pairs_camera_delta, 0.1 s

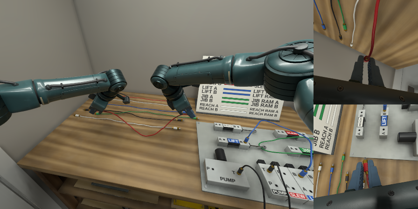R 140 36 549, 59 59 55, 11 62 -78, 11. L -269 22 578, -63 49 60, -9 73 -68, 11. Base. Head 0 34. Camera 1348, 0 -83 -56

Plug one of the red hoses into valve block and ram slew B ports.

R: position x=+13 y=-20 z=-10 rotation rx=+0.5 ry=-2.6 rz=+5.5 grip=-11 | L: position x=+32 y=-10 z=-26 rotation rx=+3.0 ry=-0.7 rz=-7.8 grip=-11 | base forward=+0 left=+0 turn_left=+0.0
